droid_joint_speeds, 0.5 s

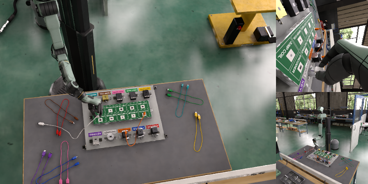R joints -58 -1 103 42 -53 -95, 278 529 918, 40 56 -72, -65 73 21, 3, tips 20 41 149, 21 72 150, 9 54 76, -14 52 67. Torso joints 729. Base. Camera 858 1120 2754, -43 -23 -87, -59 80 8

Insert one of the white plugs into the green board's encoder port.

[-0.05, 0.00, -0.15, 0.09, 0.14, -0.31, 1.00, 0.000, 0.000, 0.000, 0.000, 0.000, 0.000, 0.000, 0.000, 0.000, 0.000, 0.000, 0.000, 0.000, 0.000, 0.000, 0.000]
